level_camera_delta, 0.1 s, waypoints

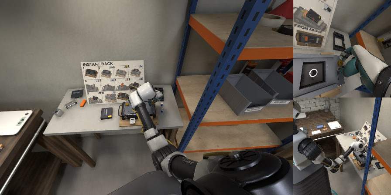R 38 598 531, 0 100 0, 48 0 88, 27, tips 15 26 124, 24 68 126, 6 67 125, -10 41 64, -22 40 57. Base. Head -26 46. Camera 1537, 0 72 70, 100 0 0

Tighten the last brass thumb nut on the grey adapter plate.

R500499499500405501501t500499500i500500500m500500500r500499502l501500502 B500500500 E502500
